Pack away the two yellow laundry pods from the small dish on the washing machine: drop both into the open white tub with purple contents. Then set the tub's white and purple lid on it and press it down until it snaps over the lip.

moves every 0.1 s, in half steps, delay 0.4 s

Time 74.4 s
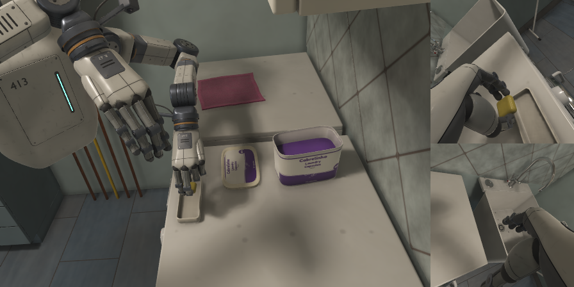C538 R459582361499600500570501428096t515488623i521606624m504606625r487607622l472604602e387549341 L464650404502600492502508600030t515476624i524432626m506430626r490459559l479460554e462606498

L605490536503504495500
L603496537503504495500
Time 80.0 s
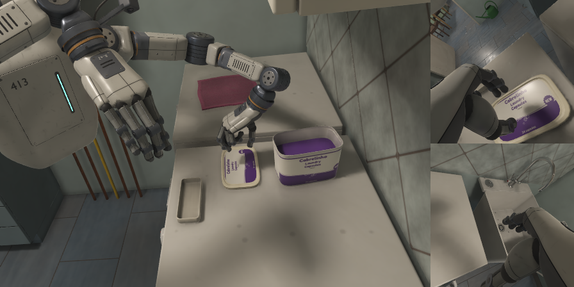C538 R459582361499600500570501428096t515488623i521606624m504606625r487607622l472604602e387549341 L497656441501600493600499499044t515483624i524424626m506424625r490460566l479460559e475599485

Lt500512501i500485499m500492500r500500504l500501501
Lt498530498i499471495m499478498r499495524l500501514
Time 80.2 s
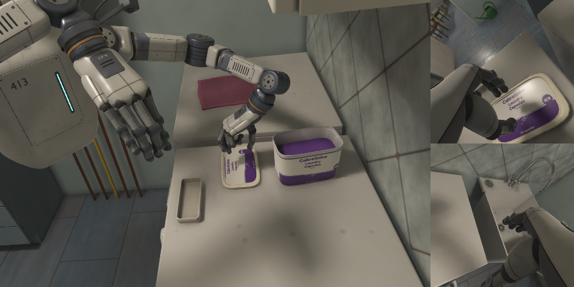C538 R459582361499600500570501428096t515488623i521606624m504606625r487607622l472604602e387549341 L497658441500600494600500499044t515483624i524424626m506424625r490460566l479460559e475600485

Lt499542490i498455485m498460491r497460547l497485538
Lt501539484i497465486m498456484r497420538l493444541
Lt501527483i498475486r498416513l490417512
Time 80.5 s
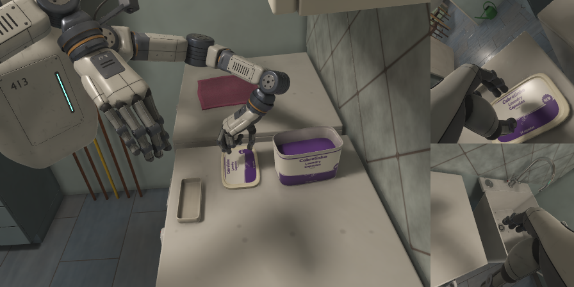C538 R459582361499600500570501428096t515488623i521606624m504606625r487607622l472604602e387549341 L497658441500600494600499499045t515483624i524423626m506424625r490460566l479460559e475600485

Lm499484490r501445492l492430487
Ll497465478
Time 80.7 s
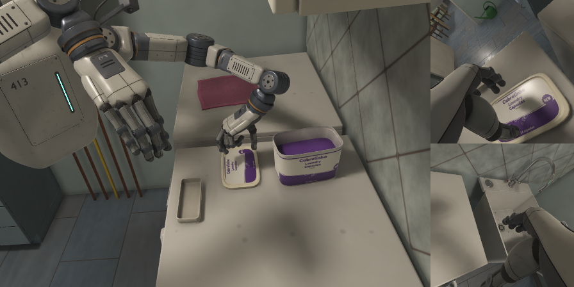C538 R459582361499600500570501428096t515488623i521606624m504606625r487607622l472604602e387549341 L497658441501600493600499499080t514502625i523403623m506410625r490459581l479462568e475600485

Lr501494496l500490489
L499508498t501493506i500511509m500511509r500511509l503505505
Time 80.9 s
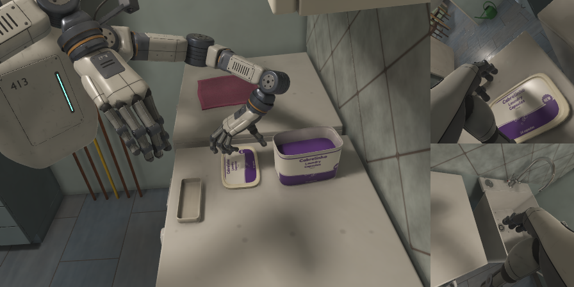C538 R459582361499600500570501428096t515488623i521606624m504606625r487607622l472604602e387549341 L497658441501600493600499499096t515527614i522378612m505380615r487406617l474429605e475600485

L497522497502502501500t501488510i500512510m500511510
L497534495i500513510m500511510r500512509l502505506
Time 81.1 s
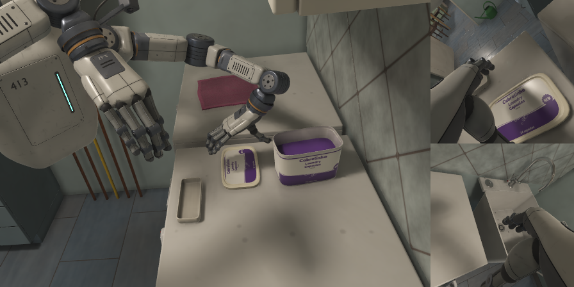C538 R459582361499600500570501428096t515488623i521606624m504606625r487607622l472604602e387549341 L497658441501600493600499499096t515536607i521371608m504371609r487372607l469380590e475600485

L496536493500502500500t500491506i500506504m500505504l501504504
L497538495500502500500t500497503i500502501m500501500
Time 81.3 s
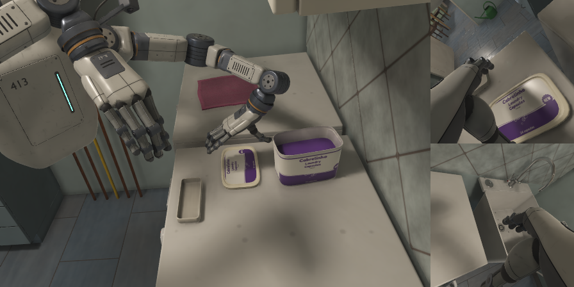C538 R459582361499600500570501428096t515488623i521606624m504606625r487607622l472604602e387549341 L497658441501600493600499499096t515536606i521370607m504370608r488370605l469377586e475600485

L498538499500504500500t500492503i500508503m500505500
L498536499t500503498i500501501m500502501
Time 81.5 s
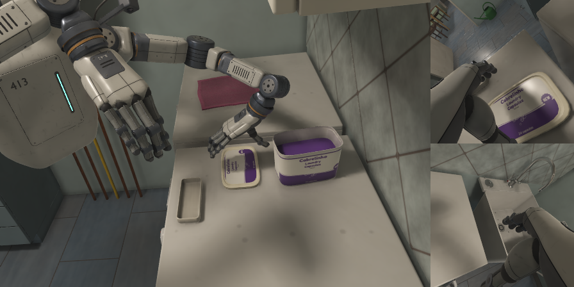C538 R459582361499600500570501428096t515488623i521606624m504606625r487607622l472604602e387549341 L496661440500600495600500498096t515529613i521380615m504379617r488380614l472384593e475601484

L498532501t500502498
L500524500t500497501i500499500m500499500
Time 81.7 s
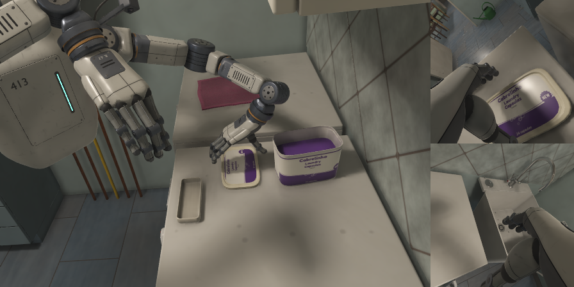C538 R459582361499600500570501428096t515488623i521606624m504606625r487607622l472604602e387549341 L496665439500600494600500497096t515524617i521384618m504382619r488383616l472385594e475603483

L502516499t500481506i500510503m500505501
L502510499t500499500i500499499m500499500
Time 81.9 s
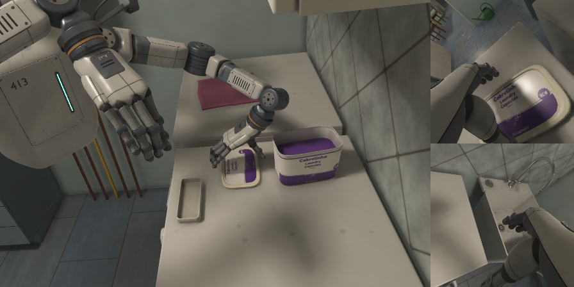C538 R459582361499600500570501428096t515488623i521606624m504606625r487607622l472604602e387549341 L496669439500600494600500496096t515520619i521387619m504385619r488383616l472386596e475605481

Lt500505498m500499500
Lt501509497i500494498m500498500
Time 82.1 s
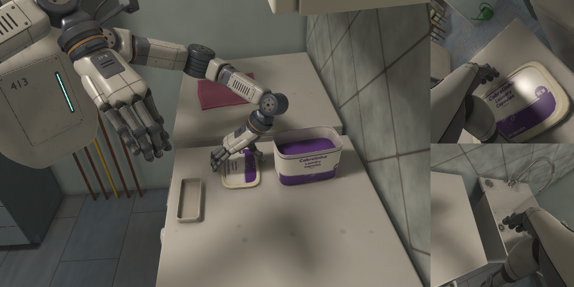C538 R459582361499600500570501428096t515488623i521606624m504606625r487607622l472604602e387549341 L495672439500600494600500496096t515523617i521385619m504385620r488383616l472387596e474606480

Lt500504499i500498499m500498500
hold
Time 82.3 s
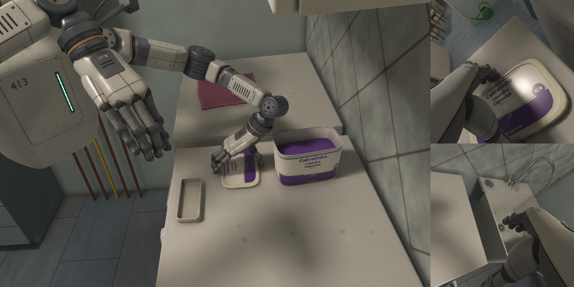C538 R459582361499600500570501428096t515488623i521606624m504606625r487607622l472604602e387549341 L495674439500600494600500496096t515514620i521390621m504386620r488383616l472387596e474607479

Lt499492505i500511506m500509506r500510506l500510507
Lt500488506i500511507m500511506r500512506
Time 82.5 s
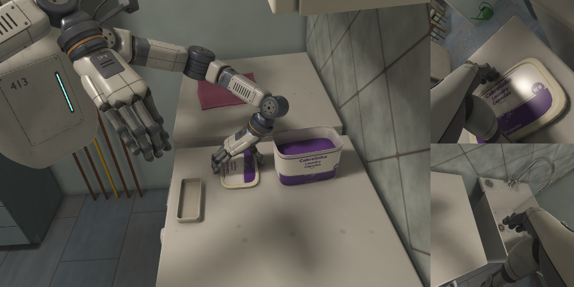C538 R459582361499600500570501428096t515488623i521606624m504606625r487607622l472604602e387549341 L496674439499600494600500496096t515520618i521386619m504385620r488383616l472387596e474607479

Lt500486506i500512506m500512505r500512505l500509506
Lt500496501i500502501m500510502r500505501
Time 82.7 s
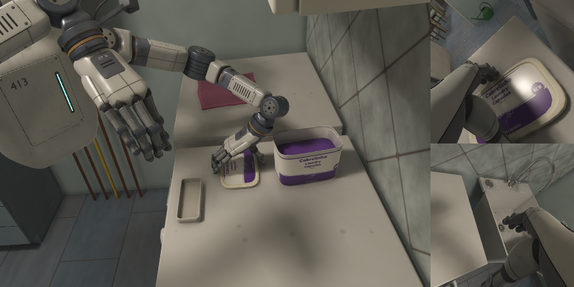C538 R459582361499600500570501428096t515488623i521606624m504606625r487607622l472604602e387549341 L496674439499600494600500496096t516522618i521384618m504384620r488383616l472387596e474607479

L502508499t500492502i500503501m500503500r500501500
Lr500501500
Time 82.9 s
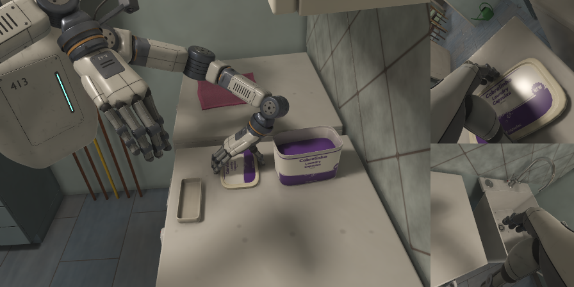C538 R459582361499600500570501428096t515488623i521606624m504606625r487607622l472604602e387549341 L495673439499600494600501496096t515519620i521389621m504385621r488388619l472391599e474607479

hold
L502504499r500502501
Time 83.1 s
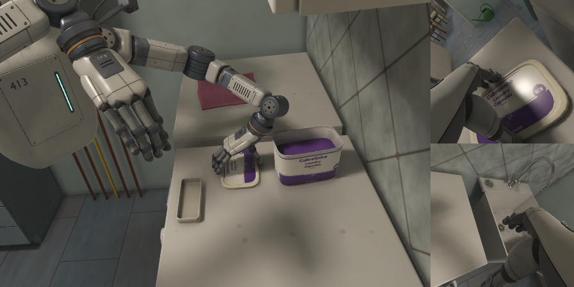C538 R458582361500600500570501428096t515488623i521606624m504606625r487607622l472604602e387549341 L495673439498600494600501496096t515517621i521392623m504388623r488393621l472397603e474607479

L500502500
L500498500
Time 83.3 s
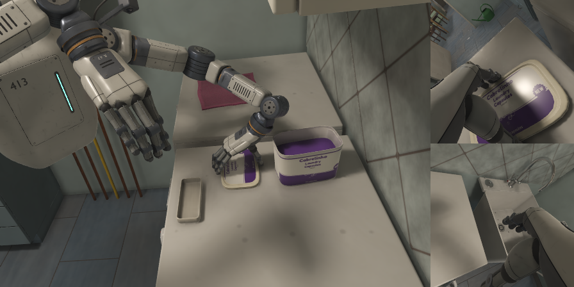C538 R458582361499600500570501428096t515488623i521606624m504606625r487607622l472604602e387549341 L495673439498600494600501496096t515517621i521391623m504388623r488393621l472397603e474607479

L500492500
L502484499r500499500
L502472499
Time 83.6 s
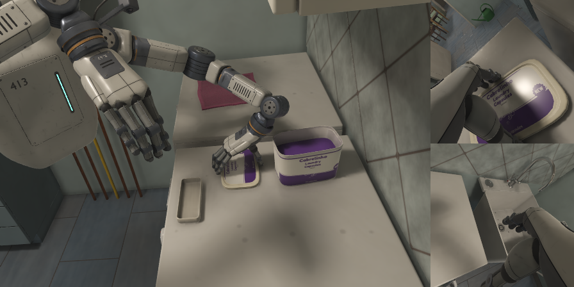C538 R458582361499600500570501428096t515488623i521606624m504606625r487607622l472604602e387549341 L495673439498600494600501496096t515516621i521391623m504388622r488393621l472397603e474607479

L500458500
L498444501500496500500
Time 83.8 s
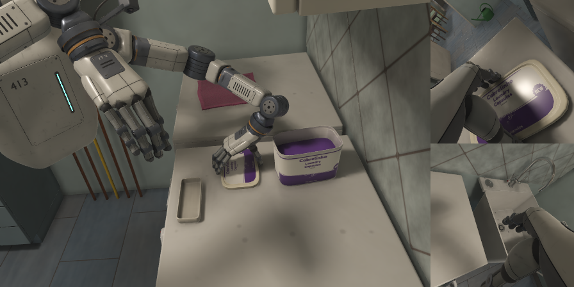C538 R459582361499600500570501428096t515488623i521606624m504606625r487607622l472604602e387549341 L495672439499600494600501496096t515516621i521391623m504390623r488393621l472397603e474607480

L499432498500488500500t499494502m500501500r500502500
L499430498500478500500
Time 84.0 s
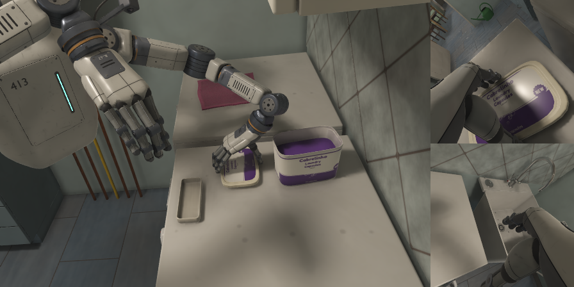C538 R459582361499600500570501428096t515488623i521606624m504606625r487607622l472604602e387549341 L495671439500600494600500496096t515515621i521391623m504390623r488392621l472397603e474606480

L499438498500470500500
L498450501500466500500t500492503r500499500
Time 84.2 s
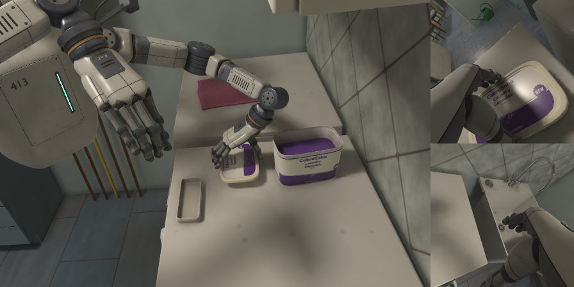C538 R459582361499600500570501428096t515488623i521606624m504606625r487607622l472604602e387549341 L495665439500600494600500496096t515515622i521391623m504390623r488391621l472397603e475605481

L500452500498464501500
L503454497498462501500
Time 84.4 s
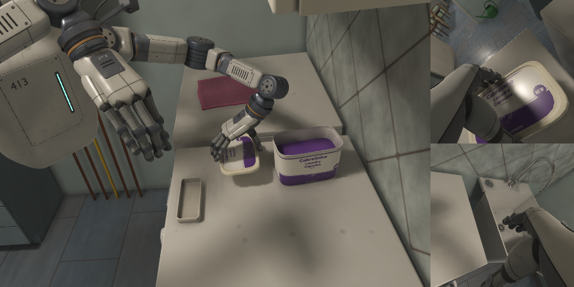C538 R459582361499600500570501428096t515488623i521606624m504606625r487607622l472604602e387549341 L496658439500600494600500502096t515516621i521392623m504390623r488392621l472397603e475602484

L509456495500462500500
L519462495500464500500
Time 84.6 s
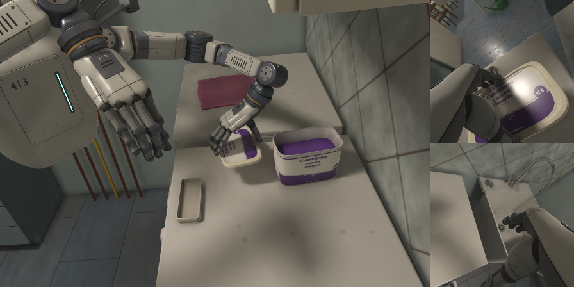C538 R459582361499600500570501428096t515488623i521606624m504606625r487607622l472604602e387549341 L495651439501600495599500514096t514516621i521392623m504391623r488392621l472397603e475598487

L531470492500464500500
L537480490499464498500
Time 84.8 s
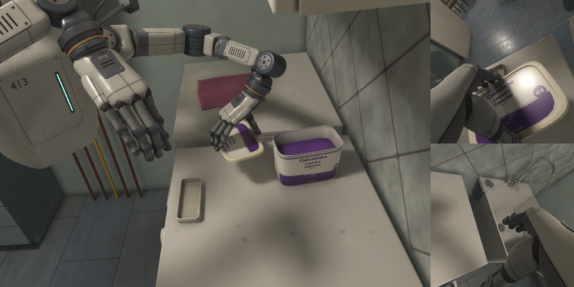C538 R459582361499600500570501428096t515488623i521606624m504606625r487607622l472604602e387549341 L496646439502600494596500528096t514516622i521392623m504391623r488391621l472397603e474595490

L541490489499464498500
L544496488499464498500
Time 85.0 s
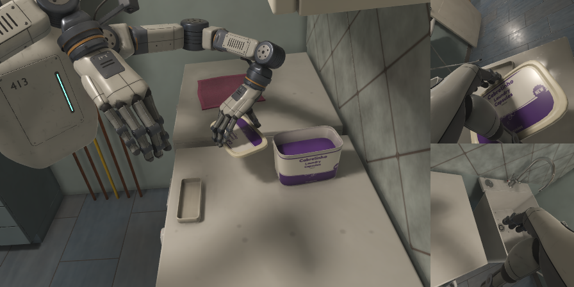C538 R459582361499600500570501428096t515488623i521606624m504606625r487607622l472604602e387549341 L497641439502600495591500541096t514516622i521392623m504391623r488391621l472397603e473591493

L546500488500464500500
L546500488500464500500
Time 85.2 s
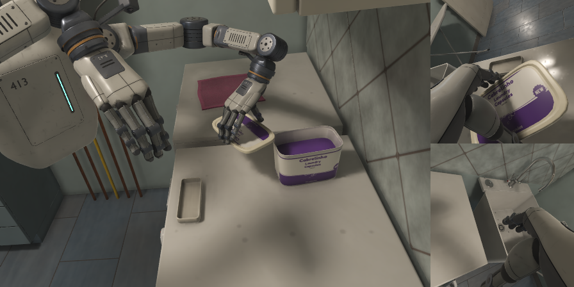C538 R459582361499600500570501428096t515488623i521606624m504606625r487607622l472604602e387549341 L501639438503600496585500553096t514516622i521392623m504391623r488391621l472397603e473590493

L544500488499464498500
L544500488499464498500t502493502i499503501r500501500e504498493
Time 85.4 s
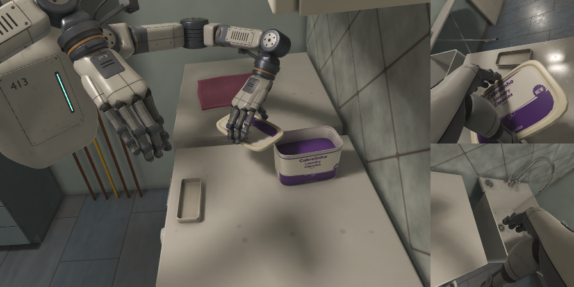C538 R459582361499600500570501428096t515488623i521606624m504606625r487607622l472604602e387549341 L505638437504600496577500564096t514516622i521392623m504391623r488391621l472397603e473590493

L544500488499464498500
L544500488499464498500
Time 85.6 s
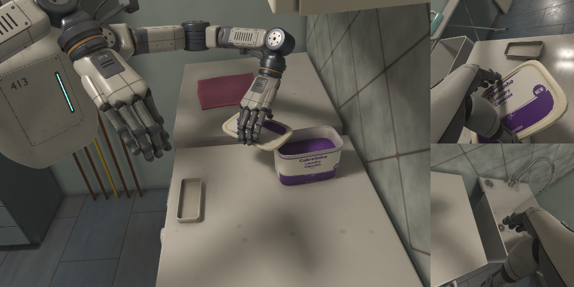C538 R459582361499600500570501428096t515488623i521606624m504606625r487607622l472604602e387549341 L510638435504600497567500574096t514516622i521392623m504391623r488391621l472397603e474592491

L544500488499464498500
L544500488499464498500
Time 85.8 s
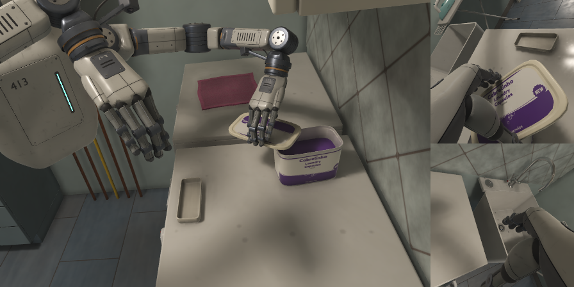C538 R459582361499600500570501428096t515488623i521606624m504606625r487607622l472604602e387549341 L515638434505600497556500583096t514516622i521391623m504391623r488391621l472397603e475593489

L546500488499464498500t499493502
L544500488499464498500
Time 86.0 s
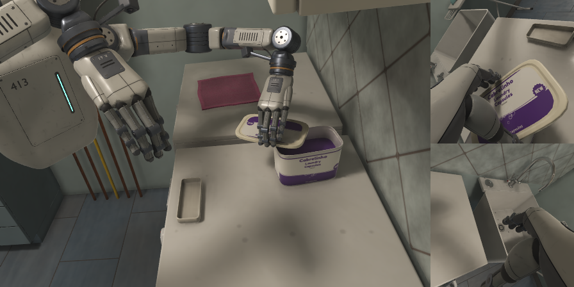C538 R459582361499600500570501428096t515488623i521606624m504606625r487607622l472604602e387549341 L520638432505600498544500590096t515516622i521391623m504391623r488392621l472397603e476592488

L544500488499464498500
L544500488499466498500
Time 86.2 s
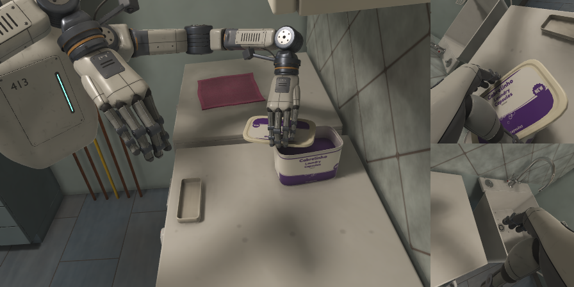C538 R459582361499600500570501428096t515488623i521606624m504606625r487607622l472604602e387549341 L525638431505600499531500595096t516516622i521391623m504391623r488392621l472397603e476593487

L543500489499472498500
L541500489500478500500
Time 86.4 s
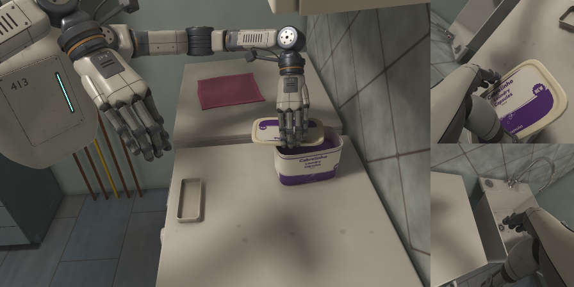C538 R459582361499600500570501428096t515488623i521606624m504606625r487607622l472604602e387549341 L530638429506600499518500598096t515516622i521391623m504391623r488392621l472397603e477594485

L537500490500486500500
L529500492499492498500
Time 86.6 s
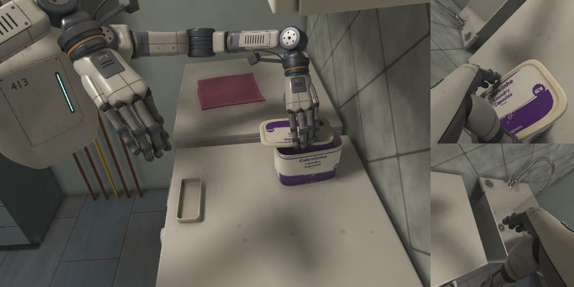C538 R459582361499600500570501428096t515488623i521606624m504606625r487607622l472604602e387549341 L535638428506600500504500600096t515516622i521391623m504391623r488392621l472397603e478594483

hold
hold
